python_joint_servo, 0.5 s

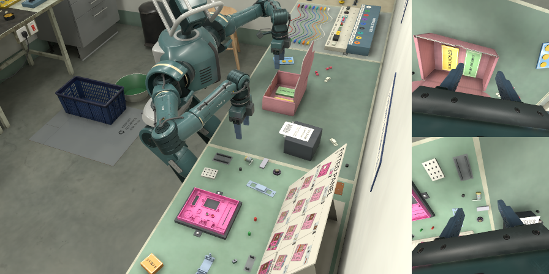R joints 100 64 -79 129 102 -100 67, 346 -237 147, 7 1 -100, 0 100 1, 69. L joints 94 64 -73 128 101 -103 65, 350 241 148, 6 0 -100, 1 100 0, 66. Torso joints 282. Base. Camera 698 -1241 1082, -33 66 -67, 92 40 -6
right.servo_j([1.739, 1.122, -1.381, 2.256, 1.784, -1.751, 1.161])
right.gripper.move(0.069)
left.servo_j([1.645, 1.112, -1.279, 2.235, 1.762, -1.804, 1.140])
left.gripper.move(0.066)
torso.move(0.282)
base.move(0.000, 0.000, 0.000)

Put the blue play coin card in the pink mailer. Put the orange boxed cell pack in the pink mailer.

right.servo_j([1.740, 1.120, -1.380, 2.257, 1.784, -1.752, 1.164])
left.servo_j([1.644, 1.114, -1.279, 2.236, 1.763, -1.803, 1.138])
base.move(-0.001, -0.022, 0.000)
